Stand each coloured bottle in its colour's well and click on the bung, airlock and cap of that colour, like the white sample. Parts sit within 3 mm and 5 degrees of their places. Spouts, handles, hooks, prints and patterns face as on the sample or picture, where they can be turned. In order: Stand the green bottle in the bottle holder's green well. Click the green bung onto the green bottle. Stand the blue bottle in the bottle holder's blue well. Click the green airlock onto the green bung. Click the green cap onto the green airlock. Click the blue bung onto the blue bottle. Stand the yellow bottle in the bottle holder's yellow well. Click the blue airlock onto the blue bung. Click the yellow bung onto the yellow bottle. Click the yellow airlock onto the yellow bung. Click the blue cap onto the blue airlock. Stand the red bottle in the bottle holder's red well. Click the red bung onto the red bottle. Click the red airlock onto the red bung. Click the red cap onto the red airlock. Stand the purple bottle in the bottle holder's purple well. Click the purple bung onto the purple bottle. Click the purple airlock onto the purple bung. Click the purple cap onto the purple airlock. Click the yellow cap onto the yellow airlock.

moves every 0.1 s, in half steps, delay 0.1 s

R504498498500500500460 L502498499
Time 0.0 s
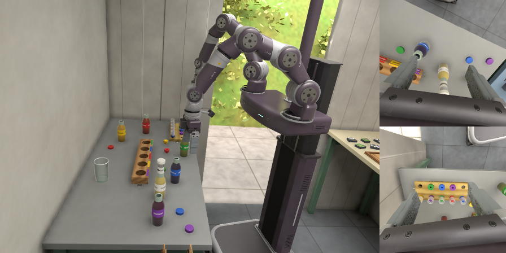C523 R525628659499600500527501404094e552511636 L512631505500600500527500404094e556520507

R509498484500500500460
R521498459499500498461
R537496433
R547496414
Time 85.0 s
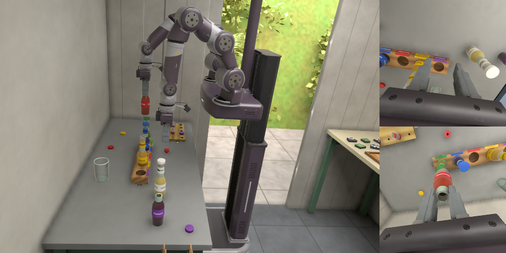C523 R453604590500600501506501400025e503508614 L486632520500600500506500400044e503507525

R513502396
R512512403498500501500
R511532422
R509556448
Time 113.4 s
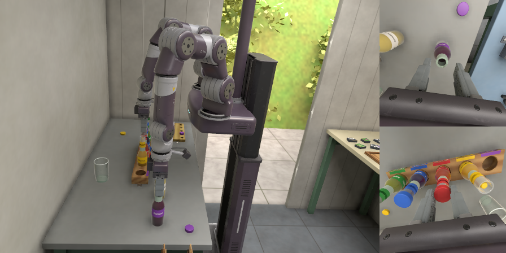C523 R456640559499600500506500400031e481520572 L487650451500600500506500400046e494523459

R504532503e488526495 L495544503e474540477
R504514503 L495542503e477538478
R503496501 L494528501e489526488
R503494501 L498512501e497512495
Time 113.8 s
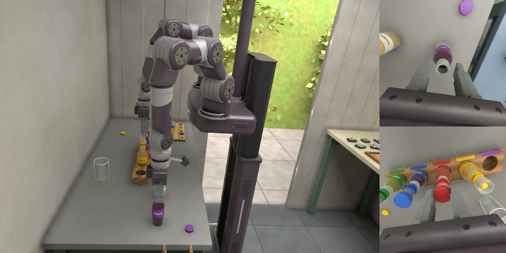C523 R456640559500600500506500400031e482520572 L486658451500600500506500400046e490531455

L502500504498500501500e499502498
R505494504 Le500500500
hold
hold
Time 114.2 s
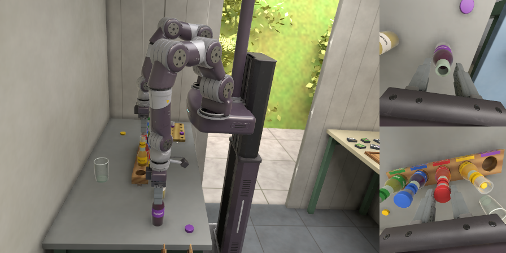C523 R456640559500600500506500400031e482520572 L486658451500600500506500400046e490531455

R501496502500500500513 L503498501500500500460
L503498501500500500460
L501498502500500500472
hold
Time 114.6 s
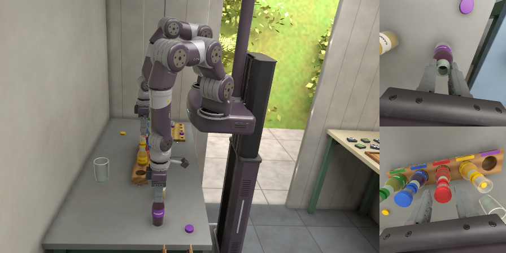C523 R456640559499600500506500400044e482519572 L486659451500600500506500400026e490531455

hold
R501486506 L500480504
R502466512 L498452510
R505462536 L496426522
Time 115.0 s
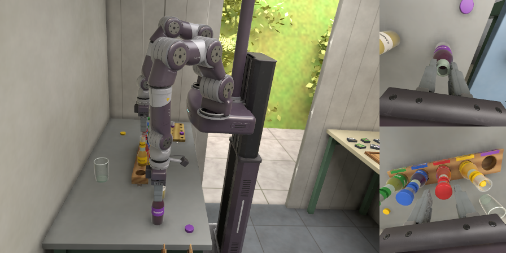C523 R456636560500600500506500400044e483517574 L485654452500600500506500400026e491527457

R507470564 L490408537
R508480588 L486400546
R510490601 L482398548
R515496605 L482400548
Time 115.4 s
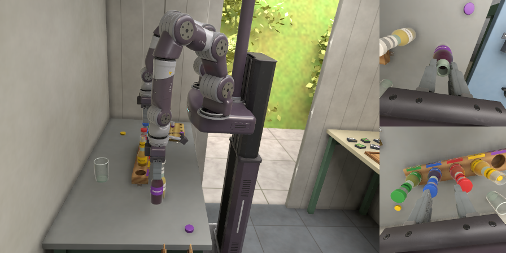C523 R458632577499600499506499400044e485512585 L482634461500600500506500400026e496509471

R519498605502500499500 L482402548
R524498605 L484404547
R530500604502500499500 L484406547500500500500
R538510598 L480426556
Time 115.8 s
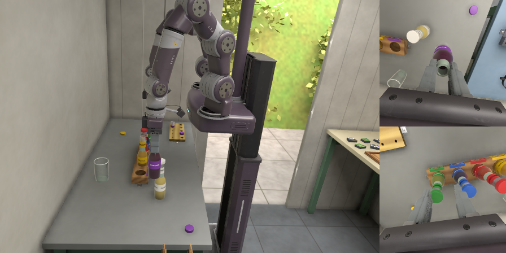C523 R462632599500600499506499400044e487510598 L478613471500600500506500400026e507494487

R543522590 L475454568
R546540582e502528560 L467478583
R546554575500500500500 L462494595
R553562569 L465510593
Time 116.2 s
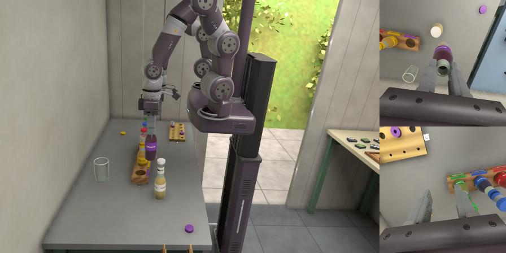C523 R471640617500600499506499400044e487516611 L472607488501600499506499400026e510493496

R555564566 L469528582
R561564560e536562551 L474554570e417522526
R564564557 L476574562e402538529
R567562555e519558578 L479586559e406556536
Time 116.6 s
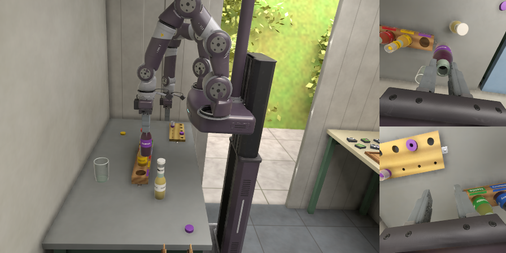C523 R484654631500600499506499400044e491528625 L465618504500600500506499400026e495497503

R568562552e517558588 L479590559e416568542
R564560552501500502500 L479588559
R564560548 L480586556
R557548535 L486570546
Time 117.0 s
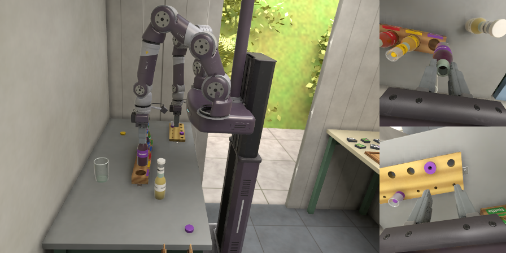C523 R498667642500600499506499400044e498540642 L461637516501600500506500400026e478513512

R543534525 L490550532
R523518513 L495528516
R509506504
L500500500
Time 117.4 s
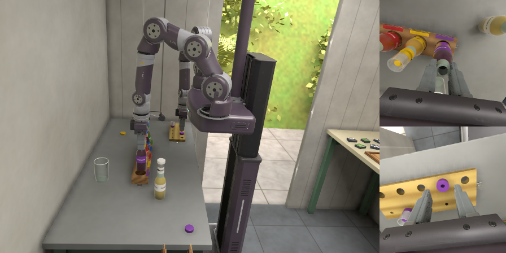C523 R503672646500600500506500400044e503545646 L459645521500600500506500400026e474519516

hold
hold
hold
L503498496
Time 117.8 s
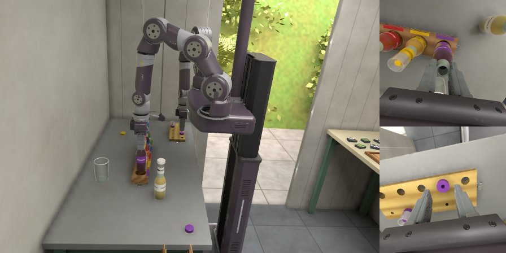C523 R503672646500600500506500400044e503545646 L459645521500600500506500400026e474519517

R502498495 L502498495
hold
hold
hold
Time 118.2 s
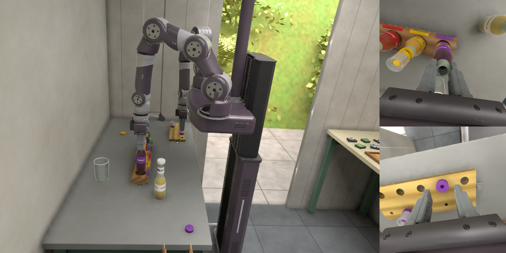C523 R503672646500600500506500400044e503545646 L459645521500600500506500400026e474519516

L502512499
L501524497
L501530497
R502502499 L501530497
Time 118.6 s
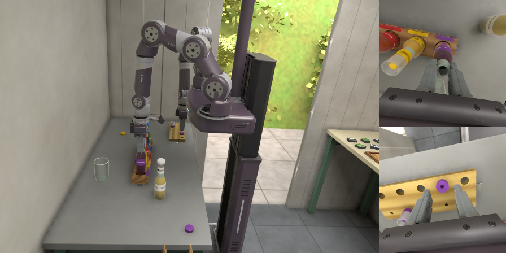C523 R503672646500600500506500400044e503545646 L459650521500600500506500400026e471524517

R502522499 L502528499
R504540498 L504526498
R504540498 L504522498
R502526499 L502516499
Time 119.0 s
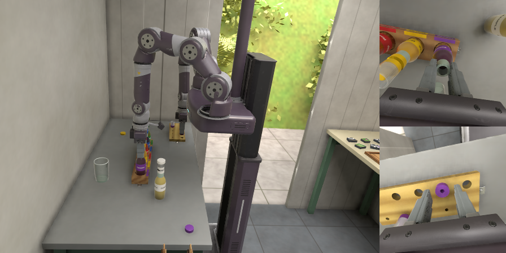C523 R503679646500600500506500400044e503552648 L459656521500600500506500400026e469529518

R502512499
L503500496
hold
hold
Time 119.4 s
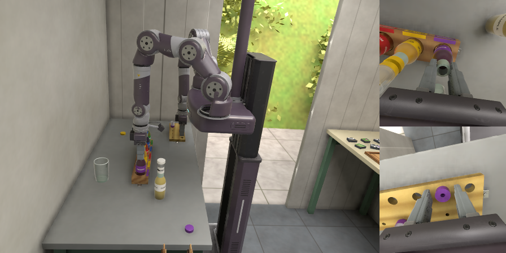C523 R503681646500600500506500400044e502554648 L459657521500600500506500400026e468530518

R501498497500500500460 L502500499500500500524
R501498497500500500460
R502498499500500500468
R502498499
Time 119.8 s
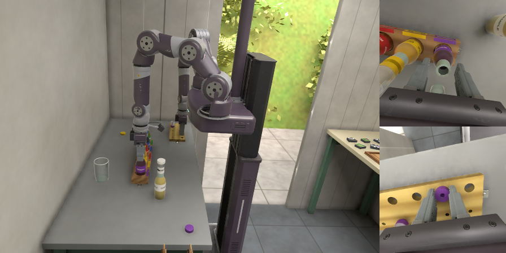C523 R503681646500600500506500400027e502554648 L459657521500600500506500400050e468531518

R501494497 L503494496
R500470496 L504472495
R494446494 L506450490
R477432478 L514440467
R461428460 L524440442
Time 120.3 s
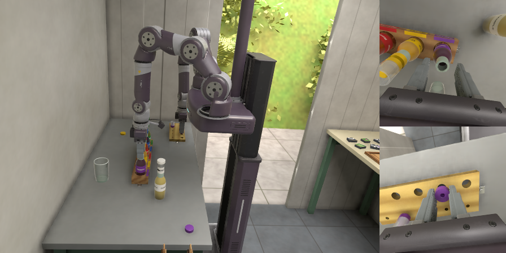C523 R502673645500600500506500400027e500545644 L459650519500600500506500400050e472522514

R446428445 L532442424
R438430438 L539444416
R436432434 L544454411
R439432435 L548466407
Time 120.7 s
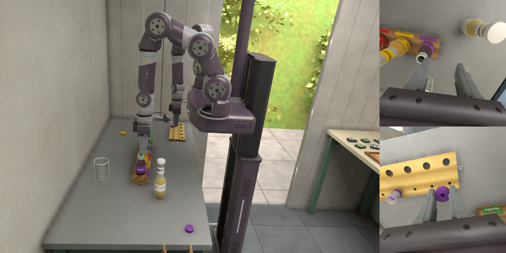C523 R490658633500600500506500400027e490530629 L466638503500600500506500400050e480511500

R440432434 L551480405
R443432435500500500500 L556492405
R446432431 L560496407
R446430429 L561498411
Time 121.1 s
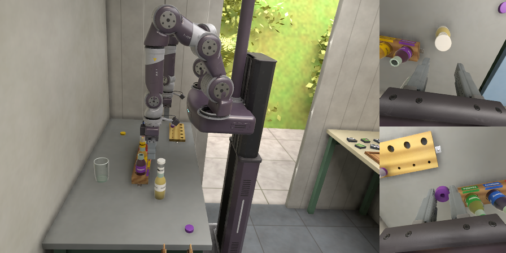C523 R477644619500600500506500400027e487516612 L478635483500600500506500400050e487508483

R449432425 L561508418
R451438420 L560522425
R450460411e476466442 L554546435
R453480403e458484438 L551568443
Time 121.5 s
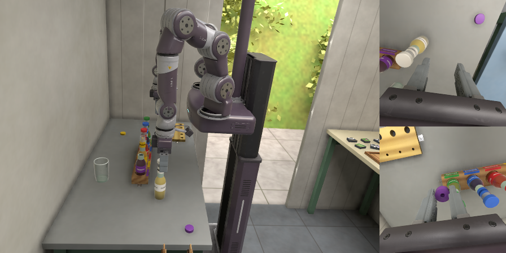C523 R466630602500600501506501400027e487507598 L491639466500600501506501400050e498514470

R458496395 L550578449
R464498390498500501500 L553580450
R474498387 L557578449
R483498387498500501500 L558578451
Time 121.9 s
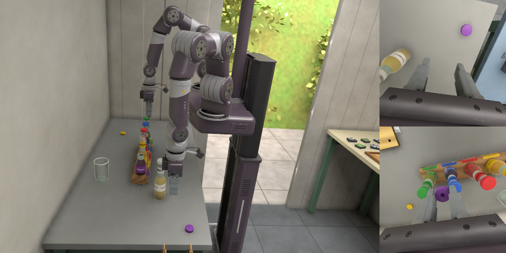C523 R457629580500600501506501400027e483508583 L501656455500600501506501400050e508532460

R492500387 L557578454
R496500385 L554574456
R500500385 L543558466
R505502386 L531540477
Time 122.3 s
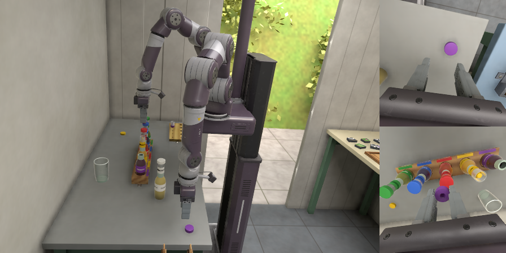C523 R455629555500600501506501400027e484511569 L513673446500600501506501400050e517547453

R511506388498500501500 L517520489
R514514391
R514534402
R512552419
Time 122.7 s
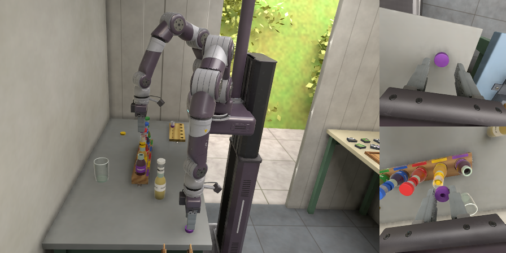C523 R457631531500600501506501400027e485518555 L516677443500600500506500400050e519550453

R509552441
R507540462
R505522484
hold
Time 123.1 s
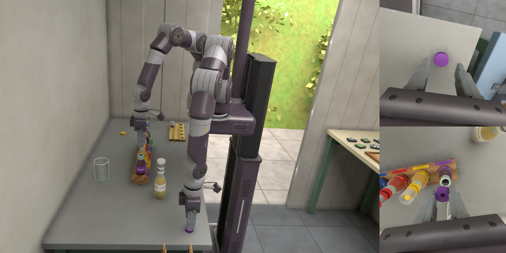C523 R459641520500600501506501400027e484526548 L516677443500600500506500400050e519550453

R503500501
hold
hold
hold
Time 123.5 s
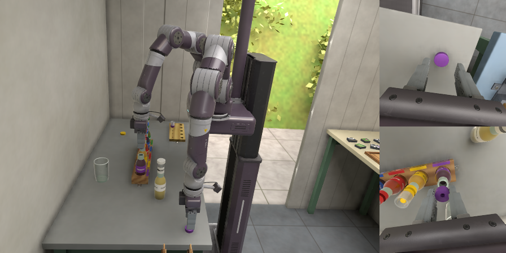C523 R459641520500600500506500400027e484526548 L516677443500600500506500400050e519550453

hold
R500498504 L500498504
hold
hold
hold
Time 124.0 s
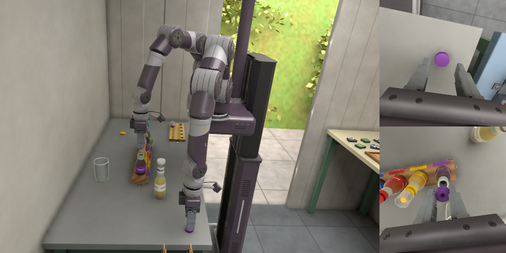C523 R459641520500600500506500400027e484526548 L516677444500600500506500400050e519550453

R500520500
R500542500
R500544500
R501532502
